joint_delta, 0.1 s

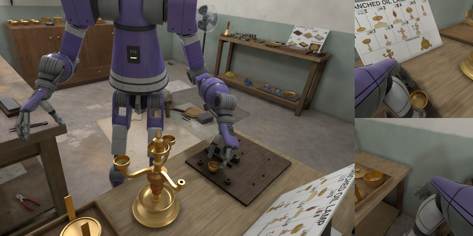R joints -10 27 0 134 7 -70 66, 358 -242 926, 26 33 -91, 79 -62 0, 96, tips 15 -12 123, 21 106 124, 4 106 125, -13 107 122. L joints -14 15 24 110 35 -50 18, 327 350 823, 21 -35 -91, -86 -51 0, 34, tips 15 -13 124, 15 -80 126, 6 -44 74, -10 -40 66. Torso joints 523. Base. Camera 1003 184 1365, -87 1 -49, -2 100 7

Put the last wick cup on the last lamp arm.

Rt500500500 L508494488471496524489501t500500500i500500500m500500500r500500500 B500500500
